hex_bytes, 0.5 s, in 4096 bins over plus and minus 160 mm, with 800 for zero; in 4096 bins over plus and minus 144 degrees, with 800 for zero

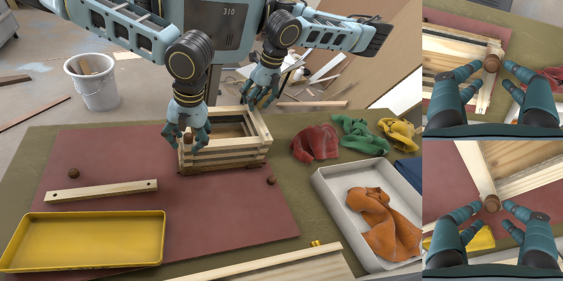R -15 387 322, 0 100 0, 98 0 -18, 32, tips 18 -24 131, 19 24 131, -19 24 131, -19 -24 131. L 192 389 506, 0 100 0, 92 0 40, 32, tips 18 24 131, 19 -24 131, -19 -25 131, -19 25 131. Base. Camera 551, 9 76 65, 99 -12 0

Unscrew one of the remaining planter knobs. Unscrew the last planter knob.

7FA802804800800800D7880086B8058007AE7FF8007907FE8008787FE7F9803800800800800C598007BE7F38008557EC8008677F28007A67E4800800800
